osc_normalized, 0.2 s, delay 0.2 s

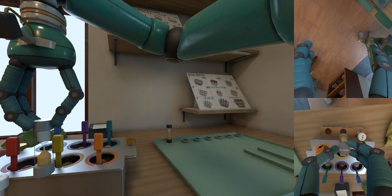R 433 -94 195, 0 0 -100, 53 85 0, 19, tips 0 -18 145, 12 18 146, -12 19 146. L 246 470 242, 0 0 -100, 0 -100 0, 126, tips 0 75 145, 12 -74 147, -12 -74 147. Base. Head -46 0. Camera 167 -65 230, 70 -72 0, -72 -70 0

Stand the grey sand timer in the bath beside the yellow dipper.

[0.001, 0.001, -0.102, 0.000, 0.000, 0.000, 0.93, 0.000, 0.000, 0.000, 0.000, 0.000, 0.000, 0.000, 0.000, 0.000, 0.000, 0.000, 0.000, 0.000, 0.000, 0.000, -1.00, 0.000, 0.000, 0.000, 0.000, 0.000, 0.000, 0.000, 0.000, 0.000, 0.000, 0.000, 0.000, 0.000, 0.000]
